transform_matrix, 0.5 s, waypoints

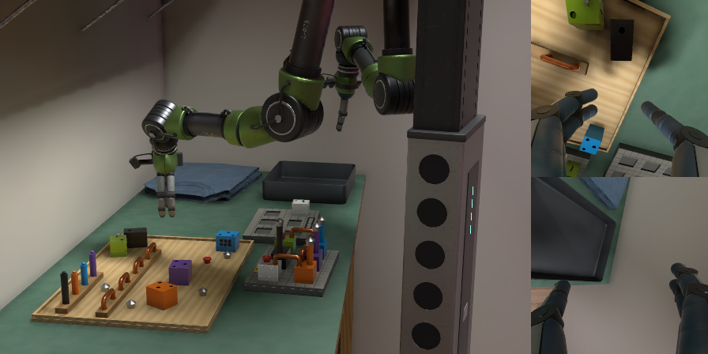R 320 -512 1095, 48 -57 -67, 43 -51 74, 126, tips 0 -75 146, 12 74 147, -12 74 147. L 530 102 926, -1 0 -100, 49 -87 0, 56, tips 0 37 145, 12 -36 146, -12 -36 146. Base. Camera -454 1718 1481, 39 -88 -25, -91 -41 0
right matrix: 0.764 0.430 0.481 0.320 0.645 -0.513 -0.566 -0.512 0.003 0.743 -0.669 1.095; gripper: 0.126; thumb: 0.000 -0.075 0.146; index: 0.012 0.074 0.147; middle: -0.012 0.074 0.147
left matrix: 0.871 0.492 -0.006 0.530 0.492 -0.871 -0.003 0.102 -0.007 -0.001 -1.000 0.926; gripper: 0.056; thumb: 0.000 0.037 0.145; index: 0.012 -0.036 0.146; middle: -0.012 -0.036 0.146
base: 0.000 0.000 0.000

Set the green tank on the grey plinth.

right matrix: 0.765 0.430 0.480 0.320 0.644 -0.514 -0.566 -0.511 0.003 0.742 -0.670 1.095
left matrix: 0.828 0.560 0.003 0.600 0.560 -0.828 -0.001 0.211 0.002 0.002 -1.000 0.901; gripper: 0.057
